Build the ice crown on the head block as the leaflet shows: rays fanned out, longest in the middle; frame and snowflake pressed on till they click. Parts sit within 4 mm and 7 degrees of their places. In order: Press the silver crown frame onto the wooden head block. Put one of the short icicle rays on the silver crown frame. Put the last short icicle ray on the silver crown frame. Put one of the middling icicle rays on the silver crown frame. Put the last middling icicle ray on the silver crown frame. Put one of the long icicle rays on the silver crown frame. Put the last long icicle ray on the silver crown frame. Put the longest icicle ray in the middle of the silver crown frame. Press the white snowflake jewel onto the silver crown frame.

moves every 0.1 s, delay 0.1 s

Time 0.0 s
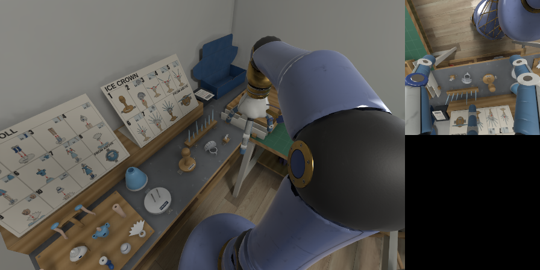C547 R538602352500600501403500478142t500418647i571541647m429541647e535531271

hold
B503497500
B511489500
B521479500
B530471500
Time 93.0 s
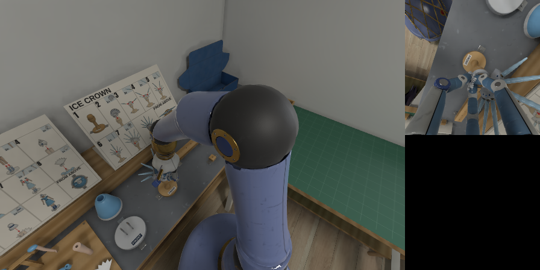C547 R468647336489599503423489563001t500489647i505504646m494505646e517534287

hold
R500498500t500511494
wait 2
Rt500506497i494496496m506496496
Rt500500501i499500500m501500500
Rt500499500i501500500m499500500
Rt500499500i501501500m499501500
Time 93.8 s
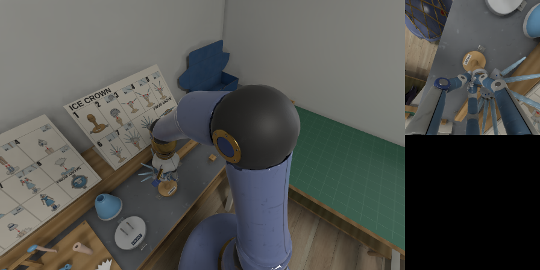C547 R468647336489599503423489563003t500488648i506505647m493505647e518534287

Rt500498499i502501499m498501499
Rt500498499i502501499m498501499
Rt500493499i509504500m493504500
Rt500495499i509504500m493503500
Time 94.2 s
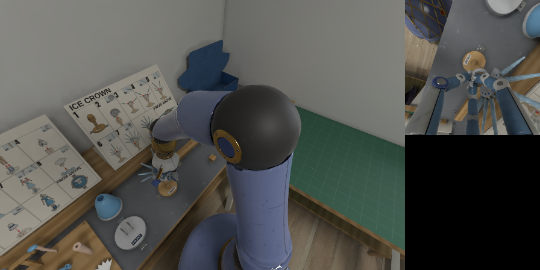C547 R468647336489599503423489563010t500484647i509507646m490507646e518534287

Rm494503501
Ri504501500
R501494500t500496500i505502500m495502500
R502483499m496502500
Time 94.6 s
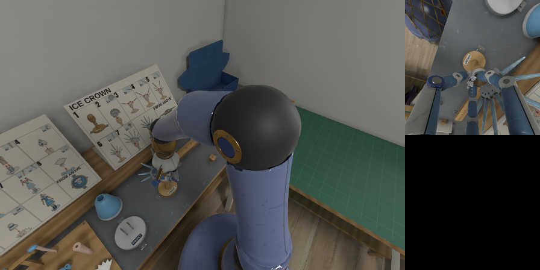C547 R468646336489599503423489563023t500480646i517510646m484510646e518534286

R506473499t500495500i505502500m495503500
R513469499t500492500i508504500m492505500
R521468504499500499500t500495500i505503500m495503500
R527468513499500498500t500492500i507505500m492504500
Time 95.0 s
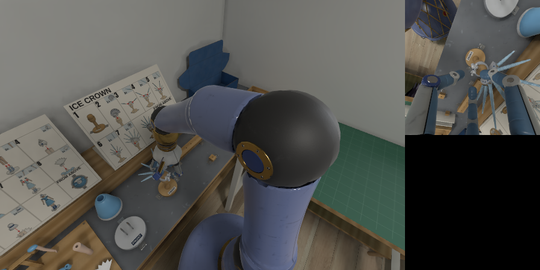C547 R473633336489599503423489563039t500472646i524514646m476514646e525532279

R529472524499499497500t500490500i509505500m491505500
R528478535498499495500
R526484539498499494500
R522487537499499494500i502501500
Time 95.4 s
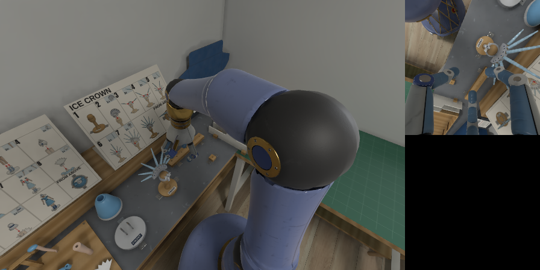C547 R485622350494600501422495562058t500463646i532518646m468518646e526532282

R518489529499500495500
R513493520
R507497511500499498500
R503498505
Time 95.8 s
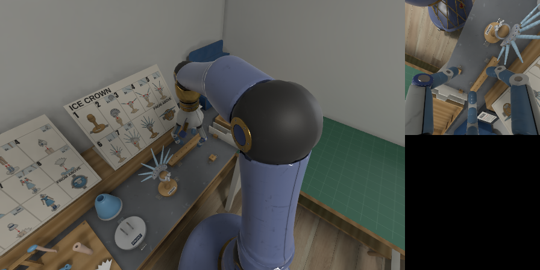C547 R491619359499600499422499562059t500462646i533518646m467519646e523534288

hold
hold
hold
hold
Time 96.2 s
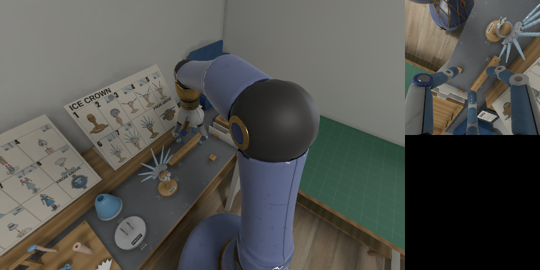C547 R491619360500600500421500561059t500462646i533518646m467519646e523534289

hold
hold
hold
hold
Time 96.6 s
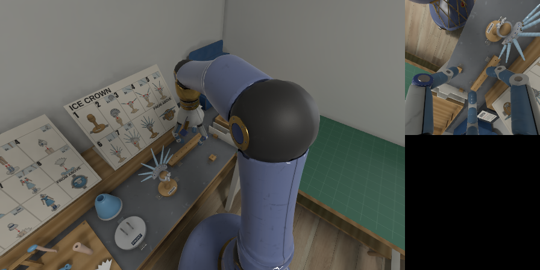C547 R491619360500600500421500561059t500462646i533518646m467519646e523534289

done
